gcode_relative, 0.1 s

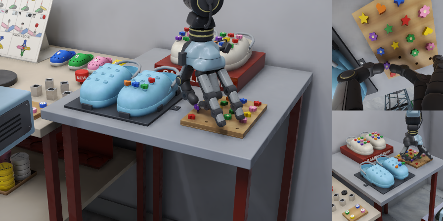R 652 -274 876, 1 -1 -100, -54 -84 0, 11, tips 0 -20 158, 30 118 162, 0 14 160, -30 118 163. Camera -504 -618 1386, 86 32 -40, 36 -93 1

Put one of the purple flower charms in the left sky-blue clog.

G91 G1 X0.0 Y6.2 Z14.0 A0.0 B0.0 C0.8 S0.0
